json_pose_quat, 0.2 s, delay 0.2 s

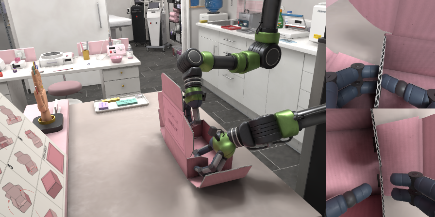R 473 -108 58, 12 -5 -99, -1 -100 5, 24, tips 0 -20 127, 12 21 129, -12 21 130. L 539 112 22, 83 11 -54, 12 -99 -3, 0, tips 0 7 127, 12 -8 130, -12 -8 129. Base. Camera 799 764 527, -24 -89 -39, -96 28 -5
{"right": {"position": [0.473, -0.108, 0.058], "rotation": [0.027, 0.998, -0.001, 0.061], "gripper": 0.024, "thumb": [0.000, -0.020, 0.127], "index": [0.012, 0.021, 0.129], "middle": [-0.012, 0.021, 0.130]}, "left": {"position": [0.539, 0.112, 0.022], "rotation": [0.041, -0.877, -0.045, -0.477], "gripper": 0.000, "thumb": [0.000, 0.007, 0.127], "index": [0.012, -0.008, 0.130], "middle": [-0.012, -0.008, 0.129]}, "base": [0.000, 0.000, 0.000]}

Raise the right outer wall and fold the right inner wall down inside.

{"right": {"position": [0.503, -0.167, 0.120], "rotation": [-0.063, 0.986, -0.005, 0.153], "gripper": 0.044, "thumb": [0.000, -0.031, 0.129], "index": [0.012, 0.030, 0.130], "middle": [-0.012, 0.030, 0.130]}, "left": {"position": [0.536, 0.109, 0.015], "rotation": [0.031, -0.871, -0.050, -0.488], "thumb": [0.000, -0.003, 0.121], "index": [0.012, 0.000, 0.126], "middle": [-0.012, 0.000, 0.125]}}
